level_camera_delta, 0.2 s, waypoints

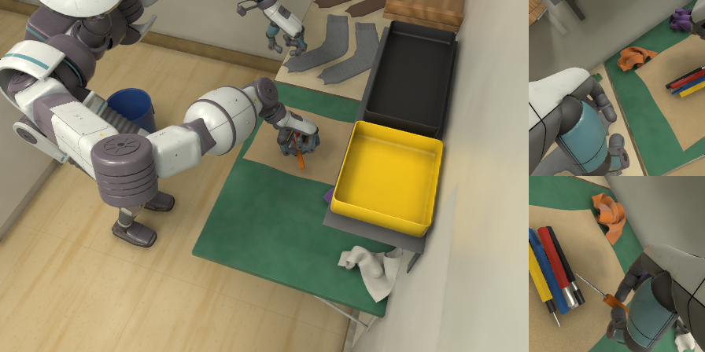R 93 1061 798, 3 96 -29, 99 0 11, 1, tips 24 42 134, 27 71 136, 9 56 81. L 59 962 1137, 0 100 0, -94 1 33, 11, tips 24 -36 133, 26 -80 135, 9 -54 93. Base. Camera 1918, -1 83 56, 100 1 0

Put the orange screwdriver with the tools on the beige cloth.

R505499531500517500499t500505498i501496498m500499500 L501500499500500500501t500500500i500500501m500500500 B500500500
